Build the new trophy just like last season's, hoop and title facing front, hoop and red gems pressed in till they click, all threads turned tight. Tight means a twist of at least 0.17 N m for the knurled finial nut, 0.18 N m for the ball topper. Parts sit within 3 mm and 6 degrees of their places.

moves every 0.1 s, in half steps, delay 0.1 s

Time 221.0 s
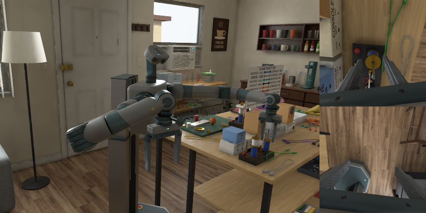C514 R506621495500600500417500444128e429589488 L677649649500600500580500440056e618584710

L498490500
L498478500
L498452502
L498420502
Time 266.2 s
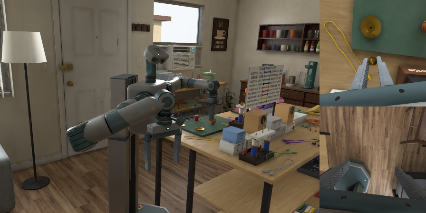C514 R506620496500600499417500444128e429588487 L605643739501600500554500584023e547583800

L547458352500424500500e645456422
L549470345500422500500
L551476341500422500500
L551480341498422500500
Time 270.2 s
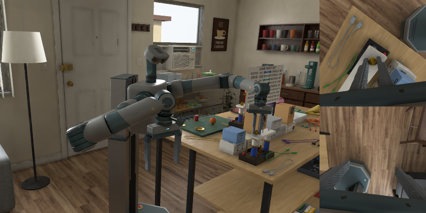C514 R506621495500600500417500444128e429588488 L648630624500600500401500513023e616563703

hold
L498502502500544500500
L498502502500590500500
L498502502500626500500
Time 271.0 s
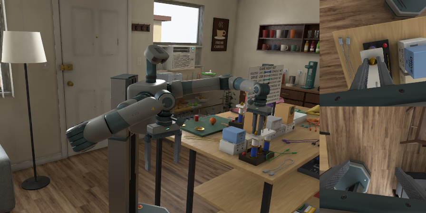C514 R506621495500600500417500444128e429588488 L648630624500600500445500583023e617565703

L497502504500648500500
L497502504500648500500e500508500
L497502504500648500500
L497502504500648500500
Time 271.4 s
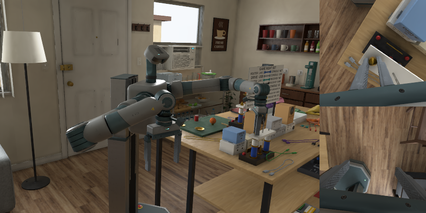C514 R506621495500600500417500444128e429588488 L649630624500600500522500598023e617567703

L497502504500648500500
L497502504500648500500
L497502504500648500500
L497502504500648500500
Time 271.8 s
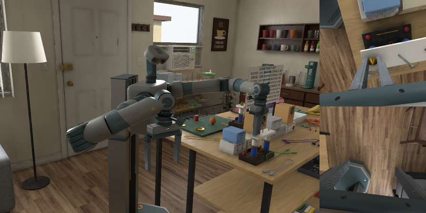C514 R506621495500600500417500444128e429589488 L648630624500600500586500551023e617569703

L497502504500648500500
L499500504500648500500
L499500504500648500500
L499500504500648500500
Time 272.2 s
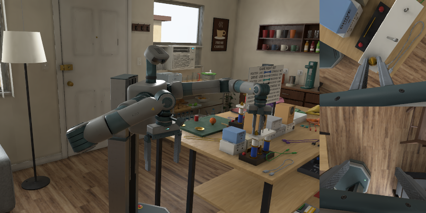C514 R506621495500600500417500444128e429589488 L648630624500600500596500473023e617570703

L499500504500648500500e501504496
L499500504500646500500
L499500504500646500500
L499500504500646500500
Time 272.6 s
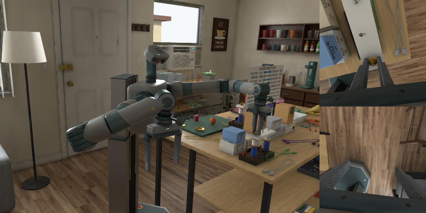C514 R506621495500600500417500444128e429588488 L648630624500600500546500411023e618571703

L499500504500648500500
L499500504500648500500
L500500502500646500500
L500500502500646500500
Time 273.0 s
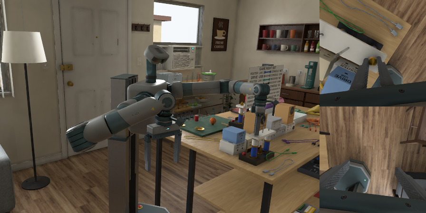C514 R506621495500600500417500444128e429588488 L648630624500600500467500405023e618573703

L500500502500638500500
L500500502498602500500
hold
hold
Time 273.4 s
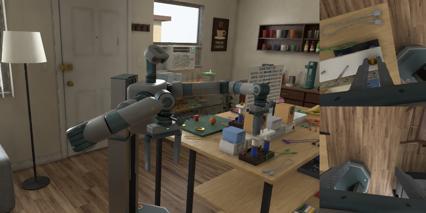C514 R506621495500600500417500444128e429588488 L648630624500600500417500444023e618574703

L500500502500508500500
hold
hold
L500500502500454500510
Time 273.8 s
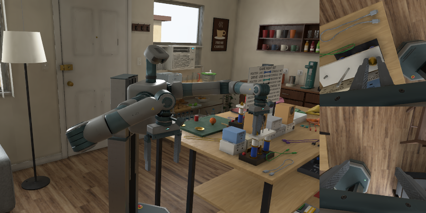C514 R506621495500600500417500444128e429588488 L648630624500600500412500453023e618574703

L500500502500408500500
L498498502500372500500e498490500
L497496504498360500500
L497496504498354500500
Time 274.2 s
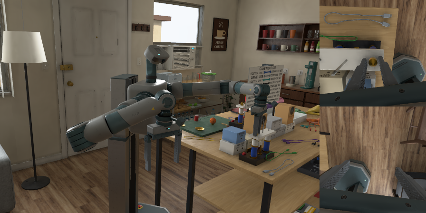C514 R506621495500600500417500444128e429588488 L649631624500600500435500424033e618574703

L497498504500352500500
L498500502500352500500
L498500502500352500500
L498498502500352500500
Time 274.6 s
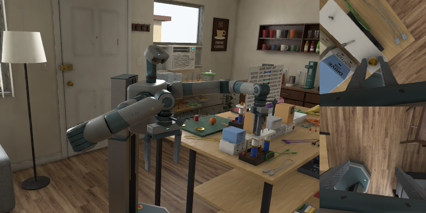C514 R506621495500600500417500444128e429588488 L648631624500600500521500402033e618572703

L500498502498352500500
L500498502498350500500
L499498504500350500500e498488498
L497498504500352500500
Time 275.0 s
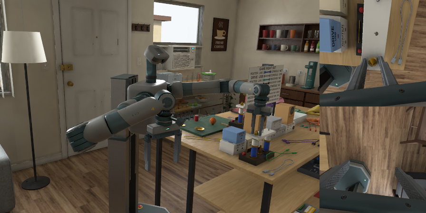C514 R506621495500600500417500444128e429588488 L648631624500600500586500449033e618572703

L498498502500352500500
L498498502500352500500
L500498502500350500500
L499498504500350500500
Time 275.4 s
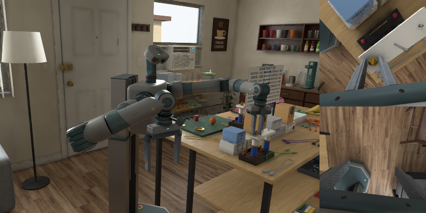C514 R506621495500600500417500444128e429588488 L648631624500600500596500528033e617570703

L500498502500352500500
L498498502500352500500
L498498502500352498500
L497498504500352498500
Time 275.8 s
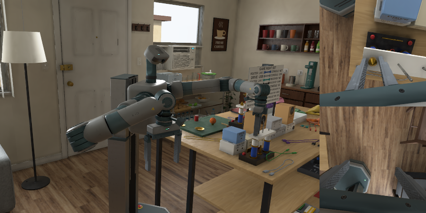C514 R506621495500600500417500444128e429588488 L648631624499600500545500589033e617569703

L499498504500352498500e499486496
L499498504500350500500
L500498502500350500500
L498498502500350500500
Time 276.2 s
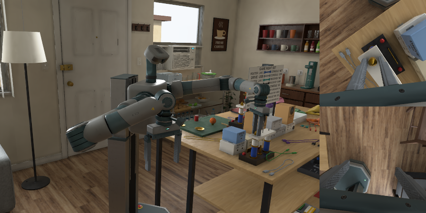C514 R506621495500600500417500444128e429588488 L648631624500600500465500594033e617566703

L498498502500352500500
L498498502500352500500e496484497
L499498504500360500500
L499498504500396500500
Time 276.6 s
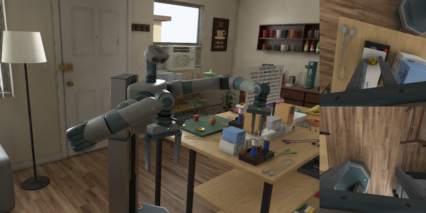C514 R506621495500600500417500444128e429588488 L648631624500600500408500538033e617565703

L499498504500448500483
L500498502500520500500
L500498502500582500500
L500498502498622500500
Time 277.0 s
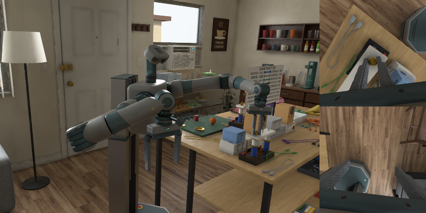C514 R506621495500600500417500444128e429588488 L648631624500600500401500516022e616563703

L500498502498640500500
L498498502498646500490
L498498502500648500500
L498498502500650500500
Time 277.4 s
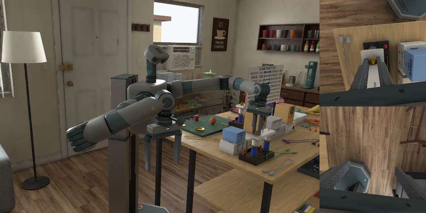C514 R506621495500600500417500444128e429588488 L648631624500600500431500573022e617565703

L498498502500650500500
L497498504498650500500
L497498504498650500500
L497498504500650500500e500506498
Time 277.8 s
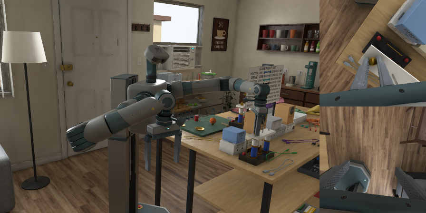C514 R506621495500600500417500444128e429588488 L649631624500600500517500598022e617568703

L497498504500650500500
L497498504500648500500
L497498504500648500500
L499498504500650502500
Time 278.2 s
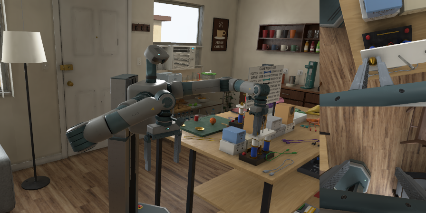C514 R506621495500600500417500444128e429588488 L648631624500600500584500554022e617569703

L499498504500650502500
L499498504500650500500
L499498504500648500500
L499498504500650500500
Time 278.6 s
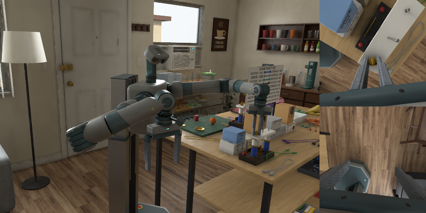C514 R506621495500600500417500444128e429588488 L648631624500600500597500475022e618571703

L499496504500650500500
L499496504500650500500
L499496504500648500500
L499496504500648500500e502502492
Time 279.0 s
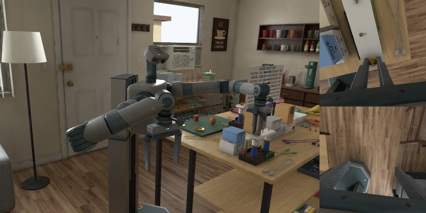C514 R506621495500600500417500444128e429588488 L648631624500600500547500412022e618572703

L499496504500650500500
L499496504500650500500
L499496504500650500500
L500496502500650500500
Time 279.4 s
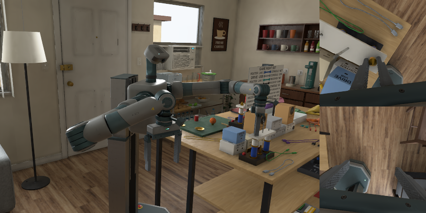C514 R506621495500600500417500444128e429588488 L648631624500600500467500406022e618573703

L500496502500642500500
L500496502498604500500
hold
hold
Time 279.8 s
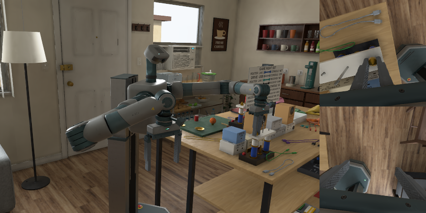C514 R506621495500600500417500444128e429588488 L648631624500600500414500449022e618574703

hold
hold
hold
L500496502500456500511
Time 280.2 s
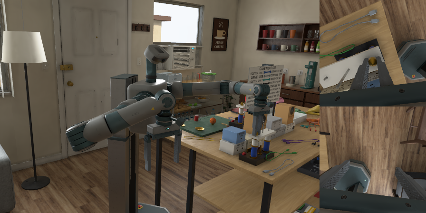C514 R506621495500600500417500444128e429588488 L648631624500600500411500455022e618574703

L500496502500410500500
L497498504500372500500
L497500504500358500500e498488500
L497500504500354500500
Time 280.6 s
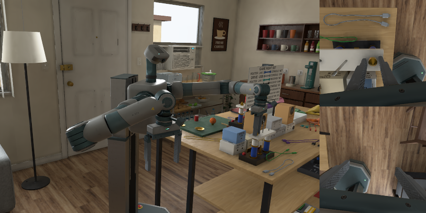C514 R506621495500600500417500444128e429588488 L648631624500600500441500419033e618574703

L498498502500352500500
L498498502500352500500
L500498502500352500500
L500498502500352500500
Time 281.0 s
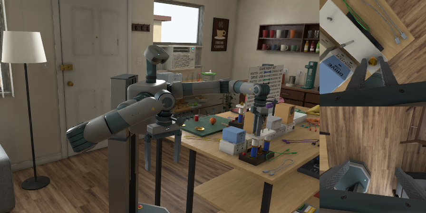C514 R506621495500600500417500444128e429589488 L648631624500600500518500402033e618572703

L499498504500350500500
L497498504500350500500
L497498504500350500500
L498498502500352500500
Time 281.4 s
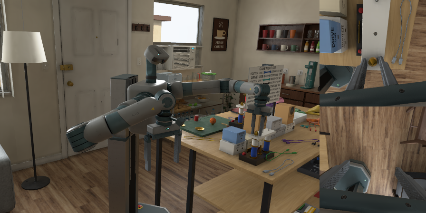C514 R506621495500600500417500444128e429589488 L648631624500600500585501447033e618571703

L500498502500352500500
L500498502500352498500
L500498502500352498500
L498498502500352498500e498488500
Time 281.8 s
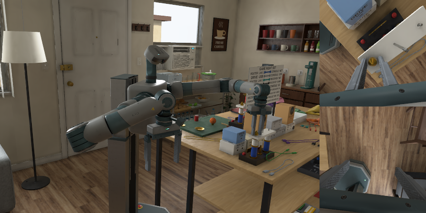C514 R506621495500600500417500444128e429589488 L649631624499600500599500516033e617570703

L497498504498352500500
L497498504498350500500
L499498504500350500500
L500498502500350500500
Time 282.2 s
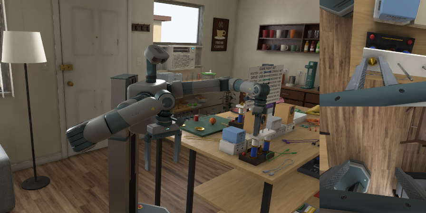C514 R506621495500600500417500444128e429588488 L648631624500600500547500588033e617568704

L500498502500352500500
L498498502500352500500
L497498504500352500500e496482497
L497498504500352500500
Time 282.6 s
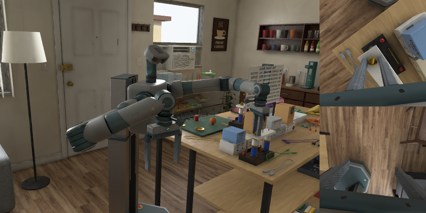C514 R506621495500600500417500444128e429588488 L648631624500600500467500594033e617567704

L499498504500352500500
L498496502500352500500
L500498502500358500500
L498498502500396500500
